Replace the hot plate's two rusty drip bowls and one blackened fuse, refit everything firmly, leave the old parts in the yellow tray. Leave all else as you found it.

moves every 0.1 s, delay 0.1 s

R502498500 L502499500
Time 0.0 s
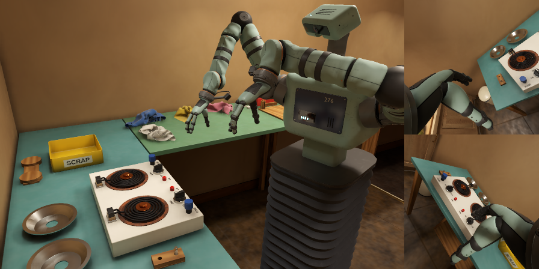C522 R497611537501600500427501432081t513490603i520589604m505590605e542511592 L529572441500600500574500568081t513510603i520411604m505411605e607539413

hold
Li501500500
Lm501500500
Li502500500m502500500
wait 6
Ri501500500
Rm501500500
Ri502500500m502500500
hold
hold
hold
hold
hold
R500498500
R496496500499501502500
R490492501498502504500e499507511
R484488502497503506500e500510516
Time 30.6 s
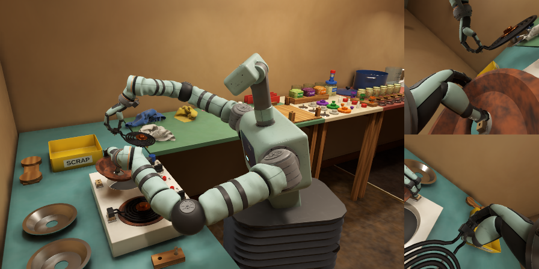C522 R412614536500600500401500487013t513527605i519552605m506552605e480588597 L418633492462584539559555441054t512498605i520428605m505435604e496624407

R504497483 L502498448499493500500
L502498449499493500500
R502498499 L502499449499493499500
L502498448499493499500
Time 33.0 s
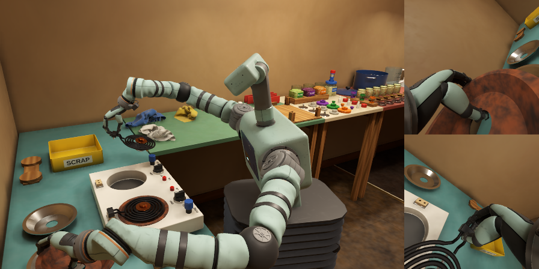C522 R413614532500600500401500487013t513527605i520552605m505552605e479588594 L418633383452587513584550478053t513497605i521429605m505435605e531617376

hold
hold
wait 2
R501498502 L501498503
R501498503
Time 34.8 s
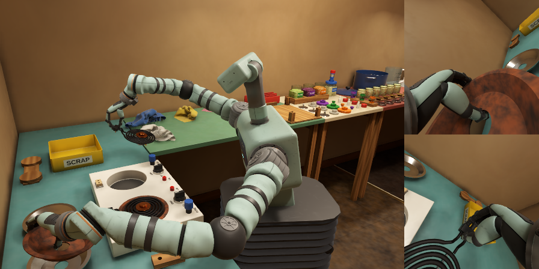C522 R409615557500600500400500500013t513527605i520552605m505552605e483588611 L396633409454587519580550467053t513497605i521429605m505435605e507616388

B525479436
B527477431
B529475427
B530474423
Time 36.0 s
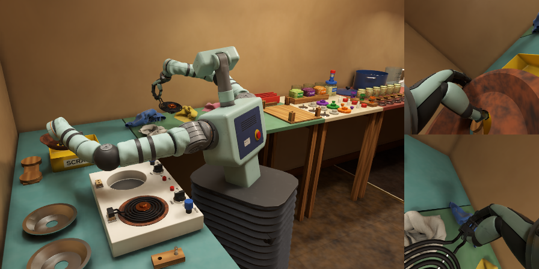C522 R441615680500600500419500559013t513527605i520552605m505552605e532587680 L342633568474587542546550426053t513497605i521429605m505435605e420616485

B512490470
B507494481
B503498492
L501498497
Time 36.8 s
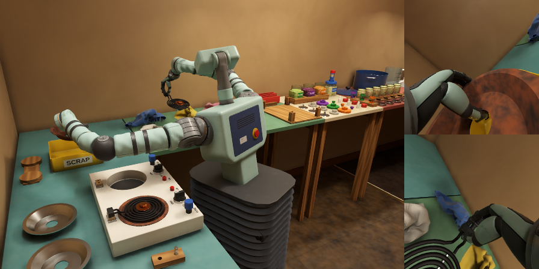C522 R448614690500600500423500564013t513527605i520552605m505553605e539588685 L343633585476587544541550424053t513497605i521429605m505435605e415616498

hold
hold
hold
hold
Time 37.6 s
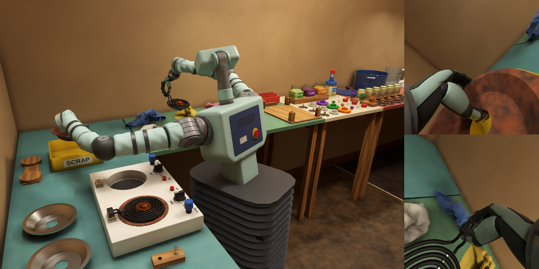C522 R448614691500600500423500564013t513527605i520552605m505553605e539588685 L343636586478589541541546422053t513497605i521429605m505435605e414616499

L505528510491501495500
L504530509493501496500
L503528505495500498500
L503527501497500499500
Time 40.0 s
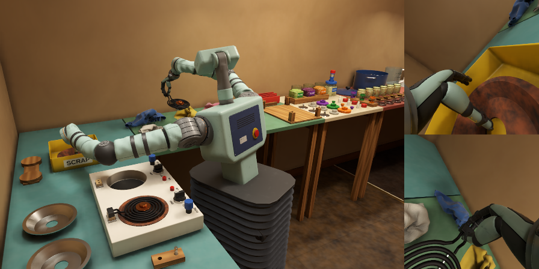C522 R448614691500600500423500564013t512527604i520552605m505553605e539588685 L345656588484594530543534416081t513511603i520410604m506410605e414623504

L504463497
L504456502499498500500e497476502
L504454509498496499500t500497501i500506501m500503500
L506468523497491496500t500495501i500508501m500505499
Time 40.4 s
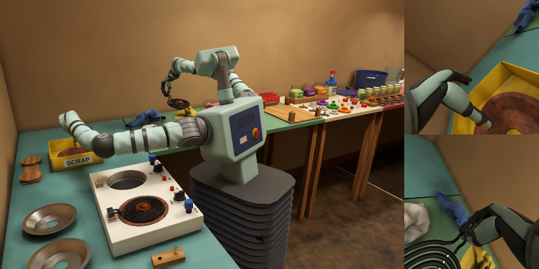C522 R448614690500600500423500564013t512527604i520552605m505553605e539588685 L346639589484594529546533417081t513510603i520412605m506411605e413613504

L508487536495486495500i500507501m500504500
L509495541494484495500t500495501i500504500m500505500
L510497542494484495500t500494500m500506500
L510497541494483495500t500498500i501500500m500501500
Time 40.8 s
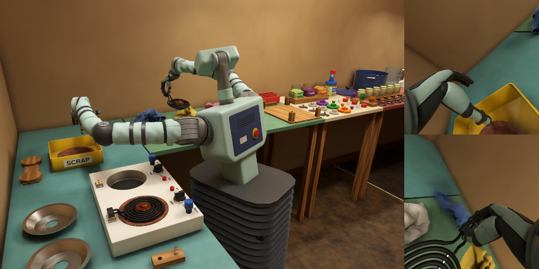C522 R448615691500600500423500564013t512527604i520552605m505553605e539588685 L349636606487598517566521427072t513504605i520420605m506418605e410608519

L509497541495483494500t500493501i500503500m500502500
L509497539495484495500t500499500i500501500m500502500
L509498536495486496500t500493500i500503500m500504500
L508498527496489497500t500501499i500499500m500501500
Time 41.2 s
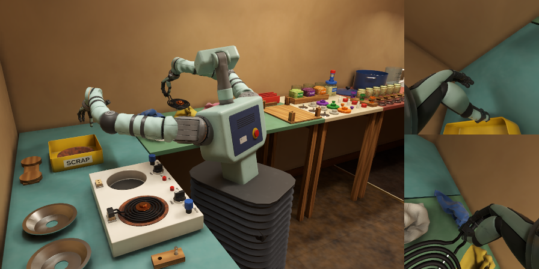C522 R448614691500600500423500564013t512527604i520552605m505553605e539587685 L352635623492600506582510444065t513499605i520422605m506420605e412605542

L506499517497493498500
L503499507499496499500
L502499500t500502500
hold
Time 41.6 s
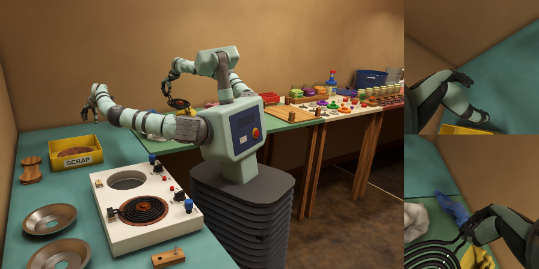C522 R448614691500600500423500564013t512527604i520552605m505553605e539587685 L354635628494600503586507450067t513500604i520421605m506420605e414603550

hold
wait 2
Rt505530485m500491497
hold
L501498498
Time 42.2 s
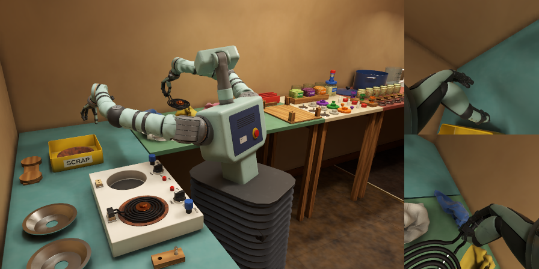C522 R448614691500600500423500564013t513527604i520552605m505553605e539587685 L354636628494600503586507450068t513501604i520421605m506420605e414603550

hold
hold
hold
hold
B500500502
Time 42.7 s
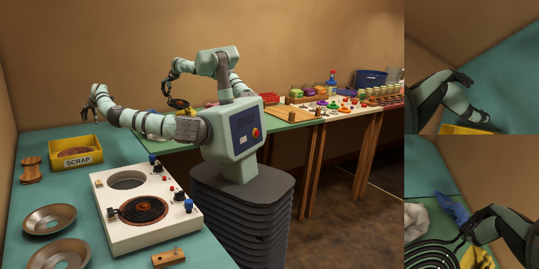C522 R448614691500600500423500564013t513527605i520552605m505553605e539587685 L353636628494600503586507450068t513501604i520421605m506420605e414603550

B500500508
B500500516
L501499498 B501500524
B501501533
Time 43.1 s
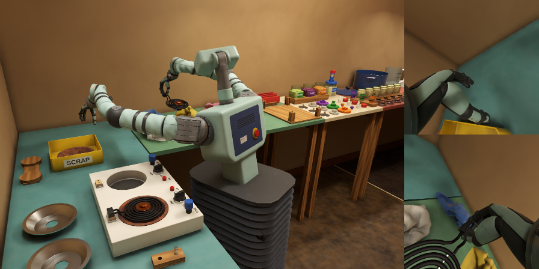C522 R443614688500600500421500561013t513527605i520552605m505553605e533588685 L351635621494600503588507453068t513501604i520421605m506420605e414604545

L501499498 B501501541
B501501548
B501501554
B501501560
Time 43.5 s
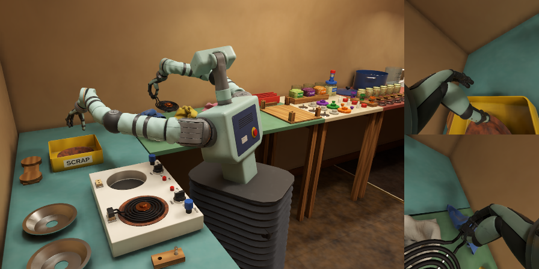C522 R426615673500600500413500550013t513527605i520552605m505553605e513587682 L343636595494600502594507465068t513501604i520421605m506420605e416604526

B501501566
B501501571
B501501574
B502501578
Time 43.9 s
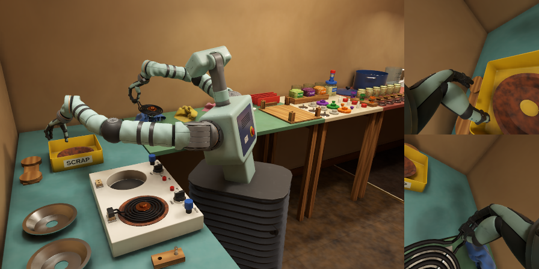C522 R403614646500600500405500531013t513527605i520552605m505553605e486587673 L338636553493600501599507486068t513501604i520421605m506420605e425604500

B502501580
B501502580
B501502580
B502501580
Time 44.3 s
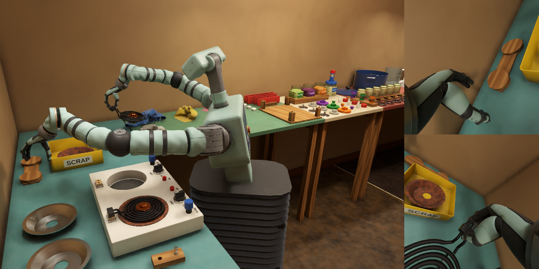C522 R385615615500600500400500510013t513527605i520553605m505553605e464587660 L342636509493600499600507507068t513501604i520421605m506420605e436604479

B502501578
B501501576
B501501572
B501501567
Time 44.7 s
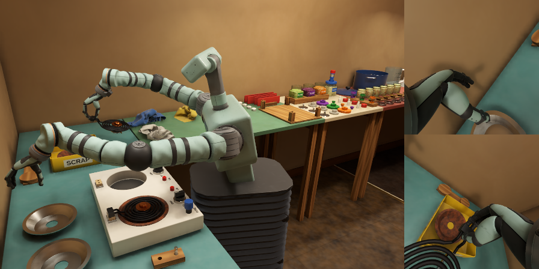C522 R375615575500600500401500485013t513527605i520553605m505553605e440587638 L358636462494600498595507531068t513501604i520421605m506420605e457604455

B501501563
B501501557
B501501550
B501501543
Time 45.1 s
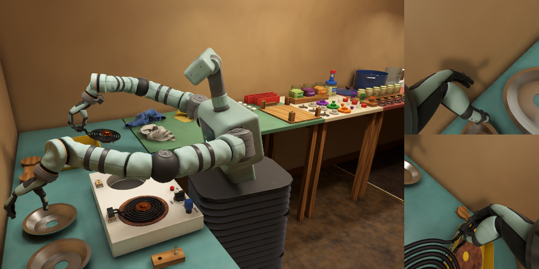C522 R373614541500600500406500466013t513527605i520553605m505553605e425587617 L379636428494600497587507549068t513501604i520421605m506420605e477604440

B501501536
B501500528
B500500520
B500500511
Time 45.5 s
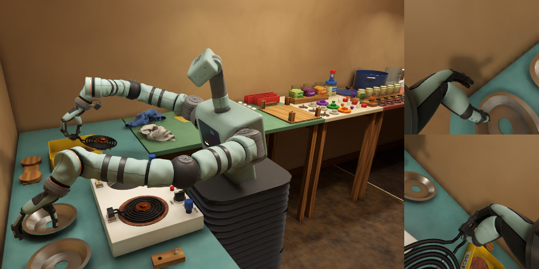C522 R376614521500600500411500455013t513527605i520553605m505553605e417587601 L395636409495600496580507559068t513501604i520421605m506420605e491604433

hold
hold
hold
hold
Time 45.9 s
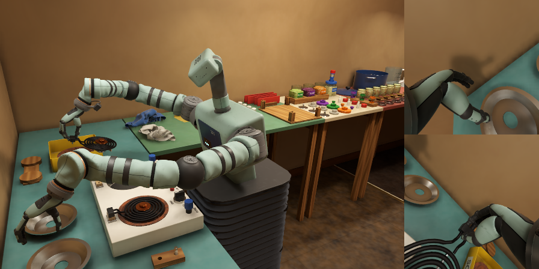C522 R376614519500600500411500454013t513527605i520553605m505553605e417587600 L397636408495600496580507560068t513501604i520421605m506420605e492604433

hold
hold
hold
L502507501
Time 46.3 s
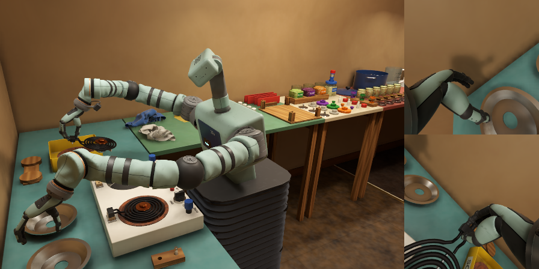C522 R376614519500600500411500454013t513527605i520553605m505553605e417587600 L397636408495600496580507560068t513501604i520421605m506420605e492604433

L501517500
L500529500
Rt503530485m500491496 L499538499
L500537500
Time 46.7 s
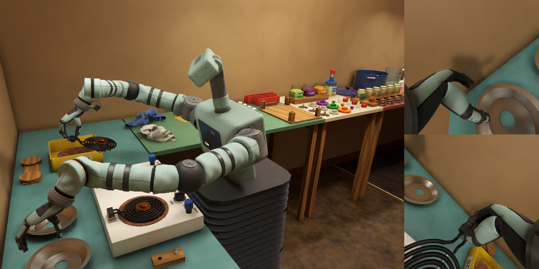C522 R376614519500600500411500454013t513527605i520553605m505553605e417588600 L396646407495600496580507560068t513501604i520421605m506420605e492610433

L501530501
L502521501
L502513501
L500508500
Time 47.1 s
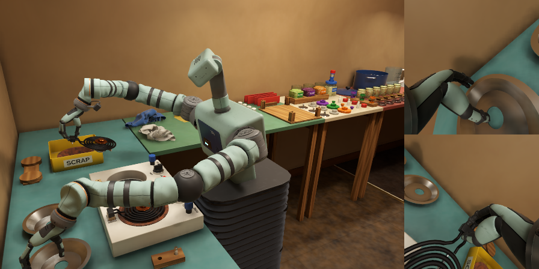C522 R376614519500600500411500454013t513527604i520552605m506553605e417587600 L396659407495600496580507560068t513501604i520421605m506420605e491615434

L498506498
L498506497
L498507498t500496500i500503500m500503500
L500507499t500494500i500505500m500505500
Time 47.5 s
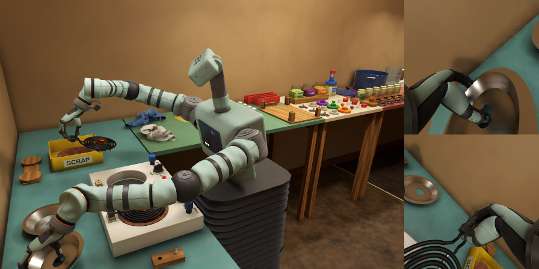C522 R376614519500600500411500454013t513527604i520552605m506553605e417588600 L394662406495600496580507560069t513501604i520420605m506419605e489616436

L501505500t500494500i501500500m500505500
L502502500t500494500i500498500m500505500
L502501501t500494500m500500501
Lt500495500
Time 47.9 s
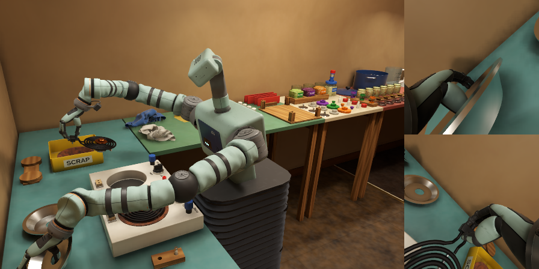C522 R376614519500600500411500454013t513527604i520552605m506553605e417587600 L393664405494600496580507560060t513495604i520421605m506423605e488618438

Lt500495500
Lt500495500m499500500
Lm500500499
Lt500497500
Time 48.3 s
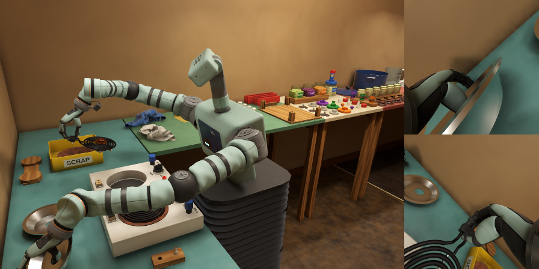C522 R376614519500600500411500454013t513527604i520552605m506553605e417588600 L393665405495600496580507560055t513488604i520420605m505421605e487618438

Lt500497500
hold
Lt500497500m500500501
hold
Lt500497500i500504501m500504501
Lt500496500i500505501m500506500
Lm500505500
Lt500495499
Lt500493499i500505500m500505500
Lt500492499m500506500
Lt500491498i500506500m500507499
hold
Lt500489498i499507500m500508499
hold
Lt500487498i500508501m500509500
hold
Lt501485497i500509500m500510499
Lt501484497i499509500m500511499
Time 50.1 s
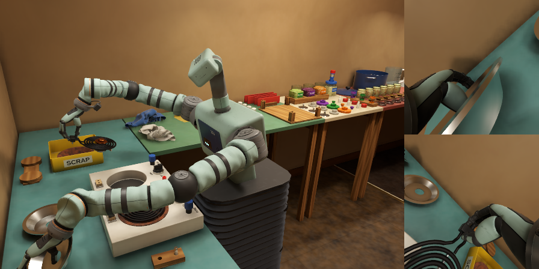C522 R376614519500600500411500454013t513527604i520552605m506553605e417588600 L393665405495600496580507560048t513484604i520424605m506423605e487618438

Lt501483496i499509500
Lt501481496i499509501
hold
Lt501479495i500511500m500512499
hold
Lt501477494i499512500m500513499e495492504
L502499502e495486504
Lt501476493i499512500m499514498e494486504
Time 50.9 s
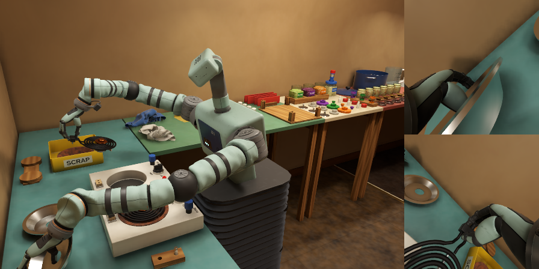C522 R376614519500600500411500454013t513527604i520552605m506553605e417587600 L393665405495600496580507560047t513484604i520424605m506423605e487616438

Le494486505
Le493487507
L503499501501500500500e493489508
Rt505530485m499491497 Le492491508
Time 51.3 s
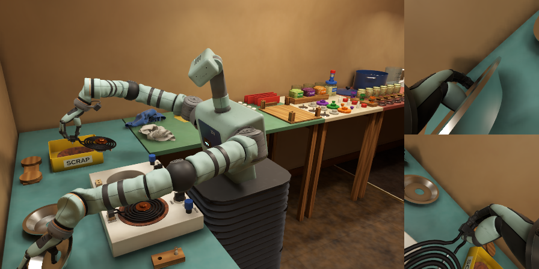C522 R376614519500600500411500454013t513527604i520552605m506553605e417587600 L393664405495600496580507560047t513483604i519424605m505424604e486608439

Le492492509
Le492493510
Le491495511
Le491497512
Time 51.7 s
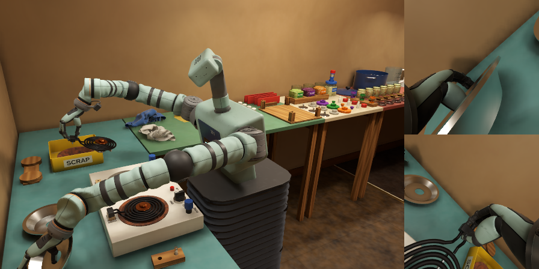C522 R376614519500600500411500454013t513527605i520553605m506553605e417587600 L393664405495600496580506560047t514483604i519424605m505424604e483601443

hold
Le495503506
Lt499476494m501513499
hold
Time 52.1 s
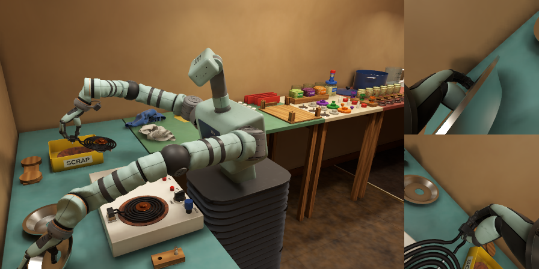C522 R376614519500600500411500454013t513527605i520553605m506553605e417587600 L393664405495600496580506560047t514483604i519424605m505424604e482600445

hold
hold
R499498505 L502491501
R495498512 L502482501e503498497
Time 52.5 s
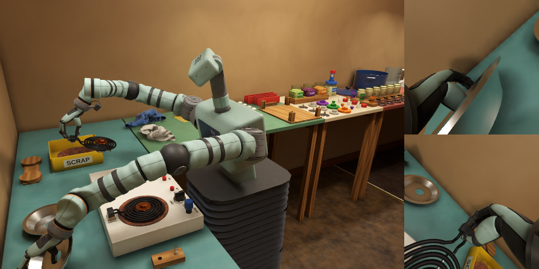C522 R376614520500600500411500454013t513527605i520553605m506553605e417588601 L393664405495600496580506560047t514484604i520424605m505424604e482599445

R491497521 L503468502e506491493
R488497528 L504457502e507487493
R487496532 L504448503
R487497531 L505447507500502501500
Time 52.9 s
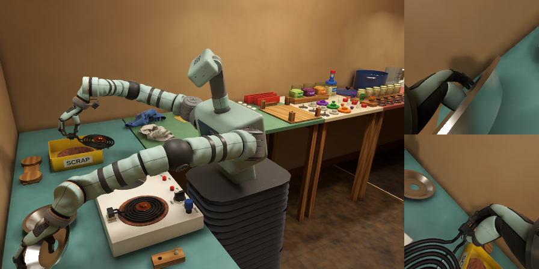C522 R371614529500600500411500454013t514527605i520553605m506553605e418589609 L393650405495600496580506560047t514484604i519424605m505425604e485591442

R490498523 L507456520500506502500
R494498515 L511470534500511504500
R498497507 L515484544500515506500e524473488
L516494550500517506500
